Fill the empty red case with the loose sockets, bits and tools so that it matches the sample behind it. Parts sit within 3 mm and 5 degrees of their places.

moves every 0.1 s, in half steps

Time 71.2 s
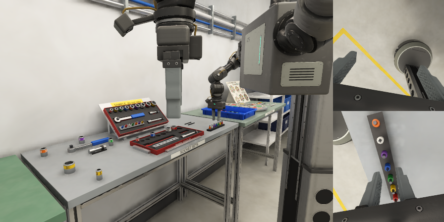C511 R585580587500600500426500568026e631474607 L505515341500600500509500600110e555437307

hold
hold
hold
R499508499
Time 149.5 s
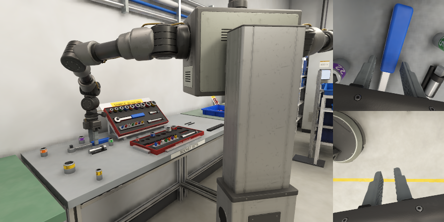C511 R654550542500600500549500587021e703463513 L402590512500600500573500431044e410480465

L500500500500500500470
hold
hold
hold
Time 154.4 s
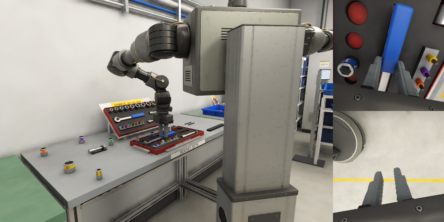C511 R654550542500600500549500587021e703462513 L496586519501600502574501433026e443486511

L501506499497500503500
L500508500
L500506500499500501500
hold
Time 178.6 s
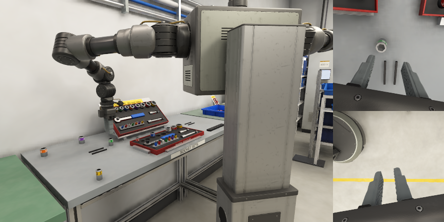C511 R654550542500600500549500587021e703463513 L423573504500600500559500419049e407474455

L392500518
L395500532499504501500
L397500543500506503500
L400498549501506501500
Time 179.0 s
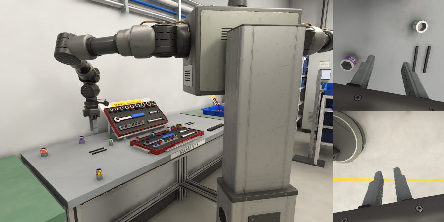C511 R654550542500600500549500587021e703463513 L401573511500600500556500417049e407474457

L400500549501504501500
L407510545500504503500
L419522542499504501500
L449530527
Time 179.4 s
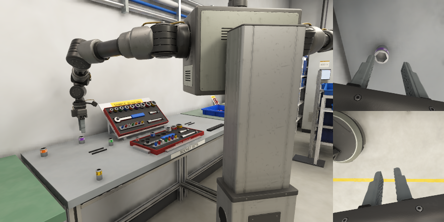C511 R654550542500600500549500587021e703463513 L383576520501600500554499416049e412477472

L476532515
L494522503
L500508500
L501500499501500501500
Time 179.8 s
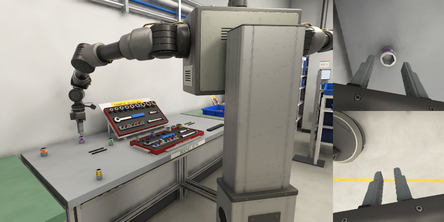C511 R654550542500600500549500587021e703463513 L381580520500600500554500416049e414481477

L501500501
hold
hold
L500518500
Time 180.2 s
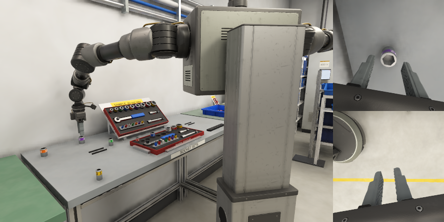C511 R654550542500600500549500587021e703463513 L381580521500600500554500416049e414481477

L501534499
L500542500
L500538500
L500524500
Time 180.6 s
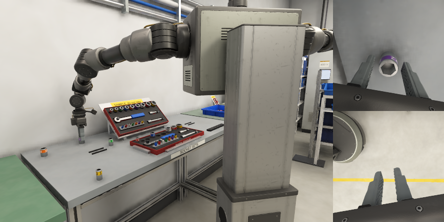C511 R654550542500600500549500587021e703463513 L382588521500600500554500416049e416486479

hold
hold
L500498500500500500471
hold
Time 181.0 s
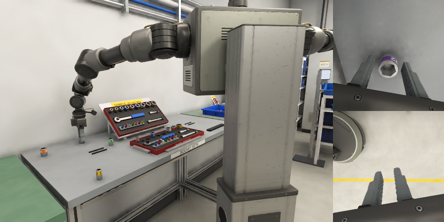C511 R654550542500600500549500587021e703463513 L381588521500600500554500416048e417487479

hold
hold
hold
hold
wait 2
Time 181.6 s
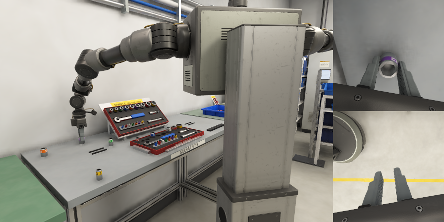C511 R654550542500600500549500587021e703463513 L381588521500600500554500416032e417487480

L500484500e496480493
L501464499
L510434496
L524416493500498500500
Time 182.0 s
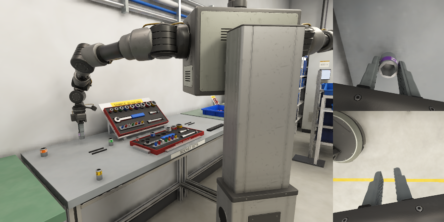C511 R654550542500600500549500587021e703463513 L382579521500600500554500416032e414481477

L557428487500496500500
L587456480500494500500
L605482476500494500500
L611494476500494497500e487488460
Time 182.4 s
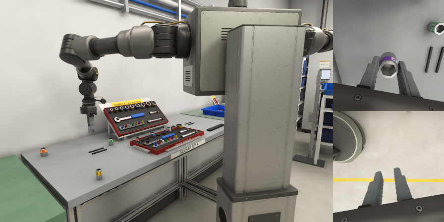C511 R654550542500600500549500587021e703463513 L400571516499600500557501418032e409474464

L611500476500494497500
L614500477499494499500
L614500477499494499500
L615500481499494499500
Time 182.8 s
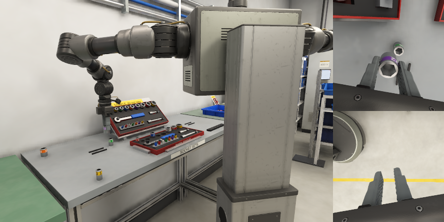C511 R654550542500600500549500587021e703463513 L423571512499600500561501420032e408473460

L613500491500492497500
L613500502499492499500
L611500515499494499500e524498571
L611500526500494500500
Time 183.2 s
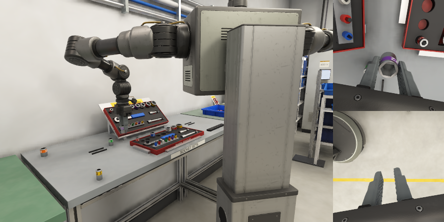C511 R654550542500600500549500587021e703463513 L446571513500600500564500424032e411474470

L605498540500494500500
L602500548499494499500
L598498558500494497500
L594498560501492499500
